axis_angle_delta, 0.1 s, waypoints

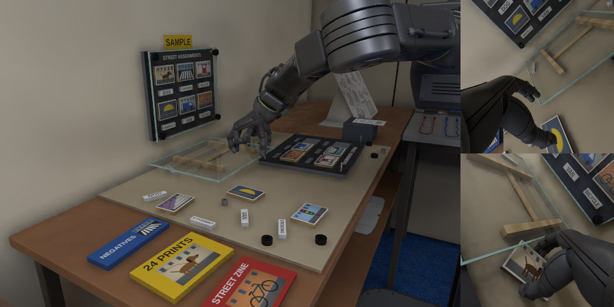R 610 -42 23, 0 0 -100, 88 48 0, 55, tips 13 5 104, 20 73 105, 5 72 106, -8 33 56, -17 33 50. L 461 299 120, 0 -1 -100, -100 -6 1, 63, tips 12 -2 105, 20 -77 106, 5 -77 105, -8 -34 55, -18 -33 50. Base. Camera 59 1018 394, 51 -80 -32, -85 -53 -2

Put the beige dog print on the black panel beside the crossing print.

right position: 0.0 0.0 0.0; rotation: 0.44 -0.89 0.13 0.3; gripper: 3.9; thumb: 0.0 0.1 0.0; index: 0.0 -0.3 0.0; middle: 0.0 0.0 0.0; ring: 0.0 0.0 0.0; little: 0.0 0.0 0.0
left position: 0.0 -0.1 0.0; rotation: -0.32 0.26 -0.91 0.4; gripper: 6.3; thumb: 0.0 0.0 0.0; index: 0.0 -0.1 0.0; middle: 0.0 -0.1 0.0; ring: 0.0 0.0 0.0; little: 0.0 0.0 -0.1
base: 0.1 0.0 0.0
